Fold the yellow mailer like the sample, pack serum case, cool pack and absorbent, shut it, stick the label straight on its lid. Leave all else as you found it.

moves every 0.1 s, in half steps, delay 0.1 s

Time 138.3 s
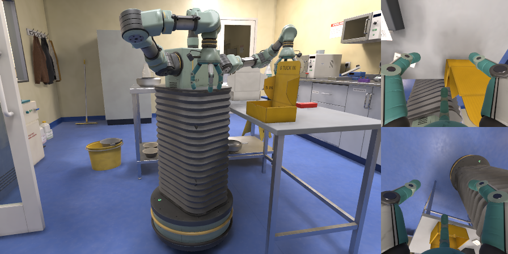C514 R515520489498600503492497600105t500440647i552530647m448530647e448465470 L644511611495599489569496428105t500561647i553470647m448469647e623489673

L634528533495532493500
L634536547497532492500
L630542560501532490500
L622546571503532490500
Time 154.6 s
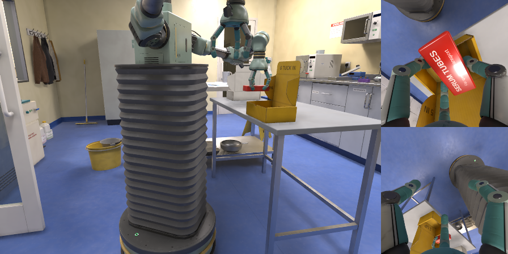C514 R533490458497600501442497581105t500440647i552530647m448530647e486435408 L587527566499600500484500599063t500548647i530482646m469482646e571484632

hold
hold
L498498502
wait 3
L527512508
L557528514
L584544520500498498500
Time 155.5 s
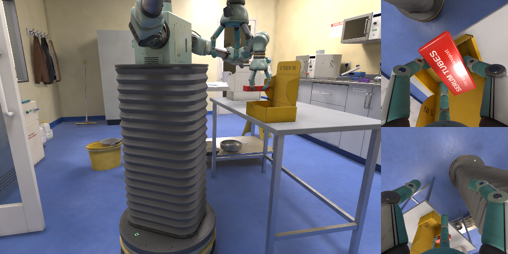C514 R533490458497600501442497581105t500440647i552530647m448530647e486435408 L588528566499600500484500599063t500548647i530482646m469482646e571484632

L590554521
L576568519500498498500
L555582514
L532596509
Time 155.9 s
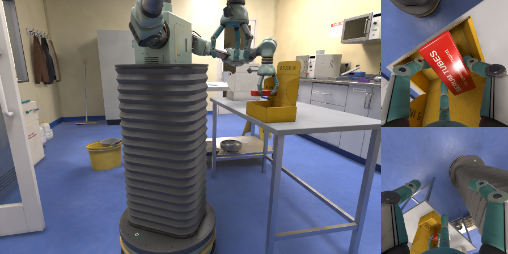C514 R533490458497600501442497581105t500440647i552530647m448530647e486435408 L601535569500600500483500599063t500548647i530482646m469482646e570487632

L517604504
L507598503
L502588502
L498572500
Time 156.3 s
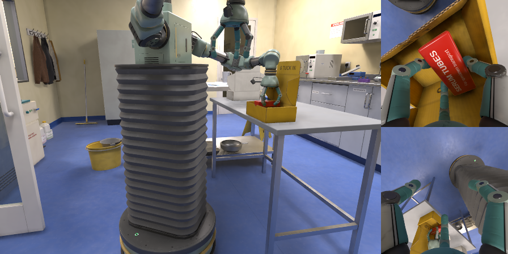C514 R533490458497600501442497581105t500440647i552530647m448530647e486435408 L605551570500600500483500599063t500548647i530482646m469482646e569495630

L498558500
L498536500
L498518500
L498504500
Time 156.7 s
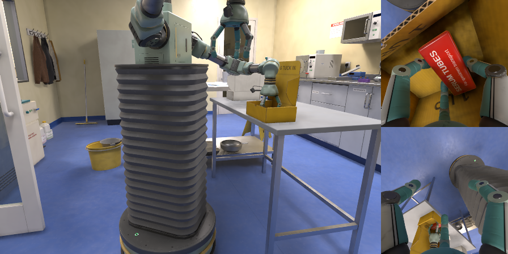C514 R533490458497600501442497581105t500440647i552530647m448530647e486435408 L605562570500600500483500599063t500548647i530482646m469482646e567500629

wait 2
Lt500490498i498505499m502505499
Lt500497500i500502500m500502500
Lt500501500i501500500m499500500
Lt500502500i502499500m498499500
Lt500503500i503499500m497498500
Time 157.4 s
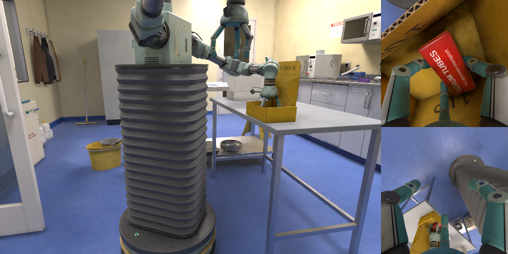C514 R533490458497600501442497581105t500440647i552530647m448530647e486435408 L605562570500600500483500599064t500550647i531481646m469482646e566501629

Lt500504500i504498500m496498500
Lt500510500i515492501m486492501
Lt500506500m486493501
Lt500501500m489494500
